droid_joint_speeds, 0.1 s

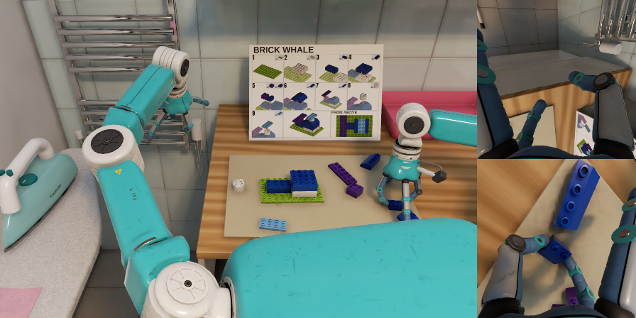R joints 83 68 -65 113 107 -94 -11, 400 -242 26, -18 5 -98, 25 97 0, 29, tips 0 -22 124, 96 0 109, 0 21 124, -97 0 108. L joints 99 48 -66 55 -97 87 62, 682 281 139, 36 0 -93, 77 56 30, 46, tips 0 30 123, 96 0 108, 0 -30 123, -96 0 109. Torso joints 299. Base. Camera -261 229 667, 81 -10 -58, -13 -99 -1

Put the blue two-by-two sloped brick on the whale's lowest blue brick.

[0.06, 0.01, 0.04, -0.01, 0.07, -0.06, 0.02, 0.89, 0.000, 0.005, -0.016, 0.000, 0.000, 0.000, 0.000, -0.025, -0.030, 0.010, 0.000, 0.009, 0.00, 0.00, 0.00, 0.01, 0.00, 0.00, 0.00, 0.64, 0.000, 0.000, 0.000, 0.000, 0.000, 0.000, 0.000, 0.000, 0.000, 0.000, 0.000, 0.000, 0.000, 0.000, 0.000, 0.00]
